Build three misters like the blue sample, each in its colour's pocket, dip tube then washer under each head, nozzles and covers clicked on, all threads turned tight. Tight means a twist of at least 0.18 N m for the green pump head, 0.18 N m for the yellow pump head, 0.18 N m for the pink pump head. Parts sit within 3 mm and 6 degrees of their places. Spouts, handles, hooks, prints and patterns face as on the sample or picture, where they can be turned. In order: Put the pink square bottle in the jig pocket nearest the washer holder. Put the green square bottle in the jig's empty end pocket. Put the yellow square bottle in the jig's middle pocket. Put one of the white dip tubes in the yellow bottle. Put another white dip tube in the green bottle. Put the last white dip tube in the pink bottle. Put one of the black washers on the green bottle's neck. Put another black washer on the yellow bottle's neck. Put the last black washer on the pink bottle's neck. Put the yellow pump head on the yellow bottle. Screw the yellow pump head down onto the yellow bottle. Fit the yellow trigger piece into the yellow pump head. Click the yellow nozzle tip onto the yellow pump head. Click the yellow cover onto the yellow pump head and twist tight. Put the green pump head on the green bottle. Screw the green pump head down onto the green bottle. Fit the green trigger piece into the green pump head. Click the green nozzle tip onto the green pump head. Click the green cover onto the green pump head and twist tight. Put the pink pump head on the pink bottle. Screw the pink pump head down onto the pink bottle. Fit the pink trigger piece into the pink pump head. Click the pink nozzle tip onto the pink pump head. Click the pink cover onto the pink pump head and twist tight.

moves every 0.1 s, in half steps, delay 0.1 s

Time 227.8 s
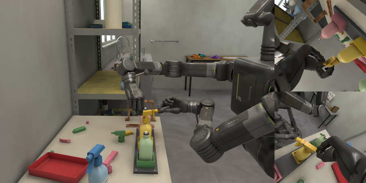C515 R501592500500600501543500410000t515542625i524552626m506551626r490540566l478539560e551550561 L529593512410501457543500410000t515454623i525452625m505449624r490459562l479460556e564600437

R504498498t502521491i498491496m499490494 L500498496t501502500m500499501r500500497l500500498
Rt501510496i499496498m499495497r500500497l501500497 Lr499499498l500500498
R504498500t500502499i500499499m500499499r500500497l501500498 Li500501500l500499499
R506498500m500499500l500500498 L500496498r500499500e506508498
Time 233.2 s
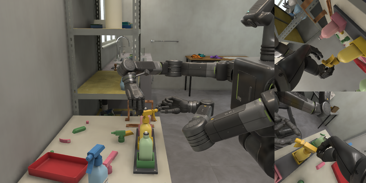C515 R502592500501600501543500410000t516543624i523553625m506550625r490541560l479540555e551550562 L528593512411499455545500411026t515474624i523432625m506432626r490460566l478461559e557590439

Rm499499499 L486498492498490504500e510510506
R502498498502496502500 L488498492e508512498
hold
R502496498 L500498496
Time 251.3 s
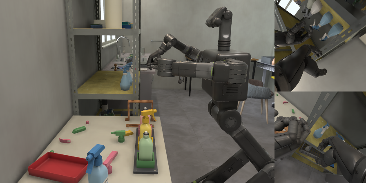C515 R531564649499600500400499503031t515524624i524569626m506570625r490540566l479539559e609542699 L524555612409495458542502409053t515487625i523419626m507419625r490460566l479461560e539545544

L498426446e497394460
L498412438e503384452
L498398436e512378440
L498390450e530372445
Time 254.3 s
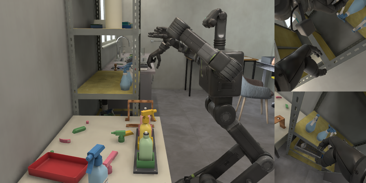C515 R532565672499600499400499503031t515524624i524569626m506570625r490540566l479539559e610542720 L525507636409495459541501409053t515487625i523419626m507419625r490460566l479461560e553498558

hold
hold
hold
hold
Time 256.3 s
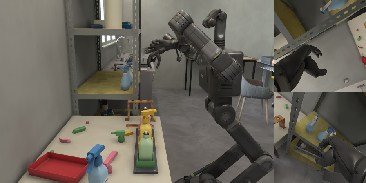C515 R532564670499600500400499503031t515524624i524569626m506570625r490540566l479539559e611543720 L523532586449525418586503448053t515487625i523419626m507419625r490460566l479461560e557486541

L490538364546408486500e520474453
L478550371548406494500e525474461
L468562379550404500500e517482467
L459576397550404510500e483510465
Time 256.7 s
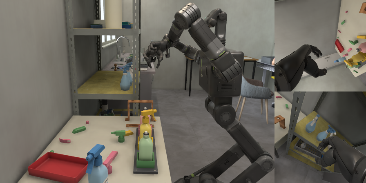C515 R532565670499600500400499503031t515524624i524569626m506570625r490540566l479539559e611543720 L522542560506554416600502509053t515487625i523419626m507419625r490460566l479461560e561482532

L449590412549404518500e444546448
L442602428543406527500
L438610440537406531500
L439614456529408537500e435584460
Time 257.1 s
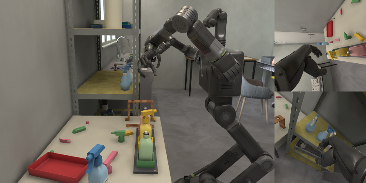C515 R532565670499600500400499503031t515524624i524569626m506570625r490540566l479539559e611543720 L514561545541579454573502569053t515487625i523419626m507419625r490460566l479461560e550492522

L441620468525408541500e432602454
L443622478517410543500e441606462
L443622484511414544500e449606478
L446626492503420542500e458602497
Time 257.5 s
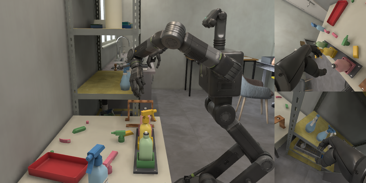C515 R532565670499600500400499503031t515524624i524569626m506570625r490540566l479539559e611543720 L501586540534594493518501598053t515487625i523419626m507419625r490460566l479461560e538513515

L450626498497426540500e462608509
L454626504493434536500e469614521
L460622505493442530500e475608533
L472600505495458522500e485584535
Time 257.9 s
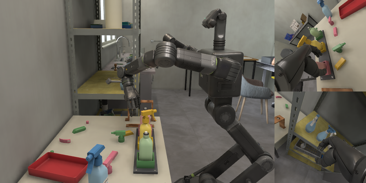C515 R532565670499600500400499503031t515524624i524569626m506570625r490540566l479539559e611543720 L490612541510600502468501595053t515487625i523419626m507419625r490460566l479461560e531535519

L486576502495472516500e493570520
L496540500
L500512498500496504500
hold
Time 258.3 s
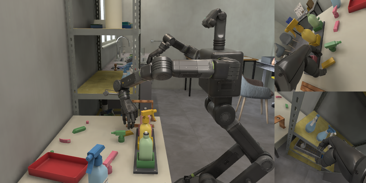C515 R532565670500600500400500503031t515524624i524569626m506570625r490540566l479539559e611543720 L487625541501600499452501588053t515487625i523419626m507419625r490460566l479461560e530544522

hold
L502498500500500500500
hold
hold
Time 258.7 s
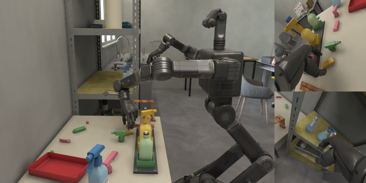C515 R532565670499600500400499503031t515524624i524569626m506570625r490540566l479539559e611543720 L487625542500600500452500588053t515487625i523419626m507419625r490460566l479461560e530544522

hold
hold
L504498498
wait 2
L502496498
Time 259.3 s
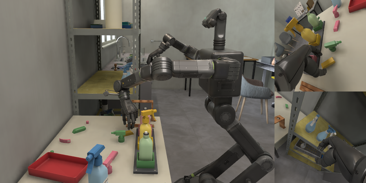C515 R532565670499600500400500503031t515524624i524569626m506570625r490540566l479539559e611543720 L487625542500600500452500588053t515487625i523419626m507419625r490460566l479461560e530544521

hold
hold
L502514498t500494500i500505500m499505500
L500528498t500489500i500511500m499511500
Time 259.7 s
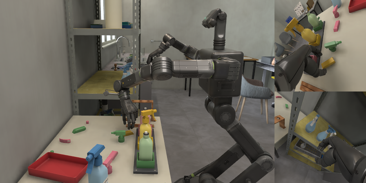C515 R532565670499600500400499503031t515524624i524569626m506570625r490540566l479539559e611543720 L487626541500600500452500588050t515486625i523421626m507420625r490460566l479461560e530544521

L500542498t500488500i500512500m500512500
L500542498t500489500i500513500m500512500
L502540498t500489500i500509500m500512500
L502528498t500494500i500507499m500505500
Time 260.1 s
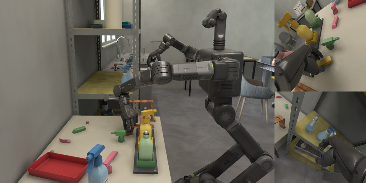C515 R532565670500600500400500503031t515524624i524569626m506570625r490540566l479539559e611543720 L487634541500600500452500588021t515472625i524436626m506436625r490460566l479461560e530551523

L502516498t500500499i500503499m500500499
Lt502488497i499507498m500505498r500500499l500500499
Lt503477492i498512496m500510496r500500497l500500497
Lt504470489i498515495m499513495
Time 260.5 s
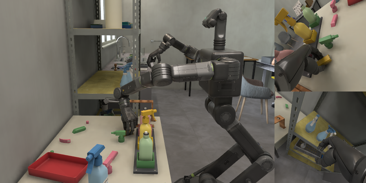C515 R532565670499600500400499503031t515524624i524569626m506570625r490540566l479539559e611543720 L487636541500600500452500588020t515472624i524437626m507436625r490460564l479461558e530552524

Lr500500497l501500497
Li498516495m499513495r500500497
Ll501499498
L502494498r500500497l500500498
L502480498
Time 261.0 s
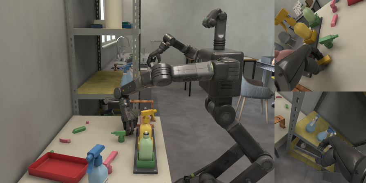C515 R532565670499600500400499503031t515524624i524569626m506570625r490540566l479539559e611543720 L487636541500600500452500588019t515471624i524437626m506437625r490460561l479460555e530552524

L492454498500510500500r500499497l500500498
L476424501498526500500
L466396501496548500500
L464378499494572500500r500499499l500499499
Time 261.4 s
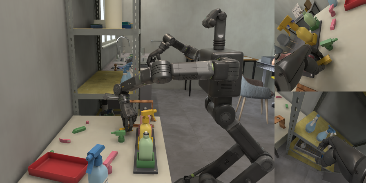C515 R532565670500600500400500503031t515524624i524569626m506570625r490540566l479539559e611543720 L484626541500600499463501593019t515471624i524437626m506437625r490459557l479460553e530543522

L478374493492588502500
L500372490492596504500e527398423
L528378487492598506500r499499499l500499499
L550384486492598506500
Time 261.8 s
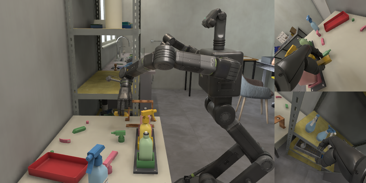C515 R532565670500600500400500503031t515524624i524569626m506570625r490540566l479539559e611543720 L481601541496600495522506597019t515471624i525437626m506437625r490458557l478459552e536523508

L566392484494594506500
L578394485496590506500e590424383
L576404486498576506500
L560422488498554504500
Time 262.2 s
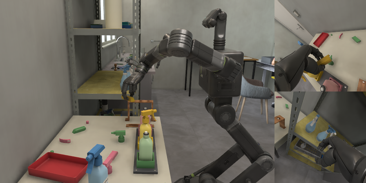C515 R532564670499600500400499503031t515524624i524569626m506570625r490540566l479539559e611543720 L493579538488599496575512565019t515471624i525437626m506437625r490458556l478458551e552508486

L538444491498534502500
L516472495
hold
hold
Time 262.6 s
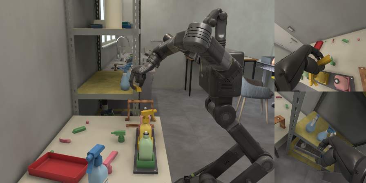C515 R532564670499600500400499503031t515524624i524569626m506570625r490540566l479539559e611543720 L500570536485599498587514548019t515471624i525437626m506437625r490458556l478458551e559506479

hold
hold
hold
hold
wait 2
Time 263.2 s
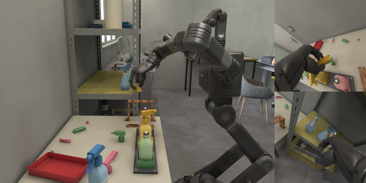C515 R532564670499600500400499503031t515524624i524569626m506570625r490540566l479539559e611543720 L499570537485599498586514548019t515471624i525437626m506437625r490458556l478458551e559506479

B500502500
B500513500
B500529500
B500543499
B500552499
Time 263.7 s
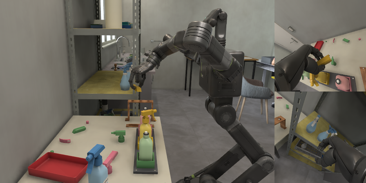C515 R532565664499600499400499503031t515524624i524569626m506570625r490540566l479539559e610542710 L499570531485599497587514548019t515471624i525438626m506437625r490458556l478458551e559507468

B500554499
B500549500
Lt505471489i496516494r500499500 B500536500
B500519500
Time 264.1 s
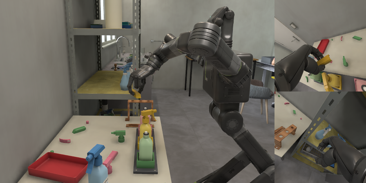C515 R531564639499600501400499503031t515524624i524569626m506570625r490540566l479539559e610543690 L498570506485599499587513548019t515471624i524437626m506437625r490458556l478458551e557506449

hold
hold
L500498506
hold
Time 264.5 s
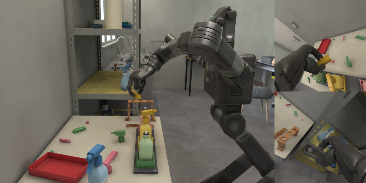C515 R531565639499600500400499503031t515524624i524569626m506570625r490540566l479539559e611543688 L498570506485599498587514548019t516471625i522437626m506438625r490457556l478458551e557506448

R500494486 L500502486502500500500
L500500490
Lt502471489m500511495
hold
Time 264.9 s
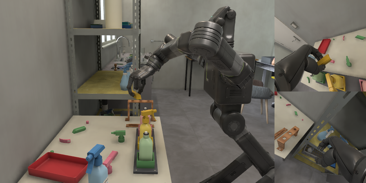C515 R531564638499600500400499503031t515524624i524569626m506570625r490540566l479539559e610543689 L498570505485599498587514548019t516471625i522437626m506438625r490457556l478458551e558506447

hold
hold
L502500498500502500500
L508506494500516502500
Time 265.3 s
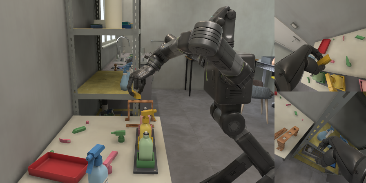C515 R531565639499600500400499503031t515524624i524569626m506570625r490540566l479539559e610543689 L498570506485599498587514548019t516471624i522437626m506437625r490457556l478458551e557506447

L516512491500534504500
L522518487502558506500
L526520487502578506500e573562405
L527522485502590506500e589572403
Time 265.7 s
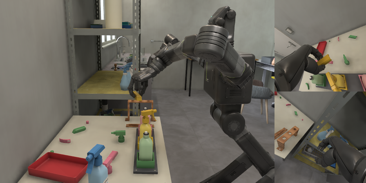C515 R531565639499600500400499503031t515524624i524569626m506570625r490540566l479539559e610543689 L501573505483598503596516522019t515471624i522437626m506437625r490457556l478458551e566514434

L526520487504592508500e591574417
L522518489506584506500e578568437
L516514491506572506500e559550460
L512512494506564504500t501471489i499516494e539544473
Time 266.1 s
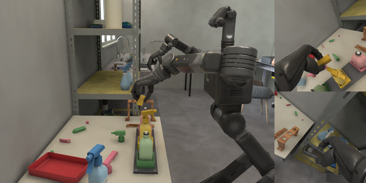C515 R531564638499600500400499503031t515524624i524569626m506570625r490540566l479539559e610543689 L506577503484598515592520465019t515471624i522437626m506437625r490457556l478458551e581527421

L510514494506560504500e523546481
L510514494506558504500e512544488
L510518492506558504500e502546492
L510516494504552504500
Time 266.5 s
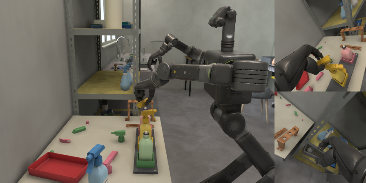C515 R531564638499600500400499503031t515524624i524569626m506570625r490540566l479539559e610543689 L509580502490596524570524432019t513471624i524438626m506436625r490457556l478458551e584536418

L508516496504542502500
L504512500502528502500t505472489m499513494
L502508500502516500500
L502502500500508500500
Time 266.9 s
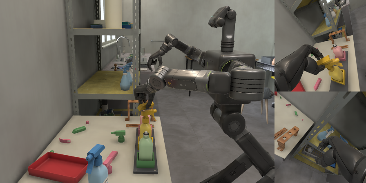C515 R531564638499600500400499503031t515524624i524569626m506570625r490540566l479539559e610543689 L510583501495596528550527418019t513471624i524438626m506436625r490457556l478458551e582539419

L502500500
L500500500500502500500
hold
hold
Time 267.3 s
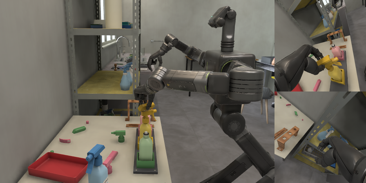C515 R531564638499600500400499503031t515524624i524569626m506570625r490540566l479539559e610543689 L510583501496596529548527416019t514471624i524438626m506437625r490457556l478458551e582539419

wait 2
L500498500
L498498502
hold
Lt506472489
hold
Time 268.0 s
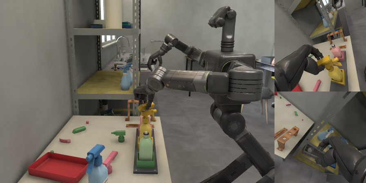C515 R531564638499600500400499503031t515524624i524569626m506570625r490540566l479539559e610543689 L510583502496596529548527416019t514471624i524438626m506437625r490457556l478458551e582539419

hold
L500500500500498500500
L500506500502496500500
L502510500504494502500
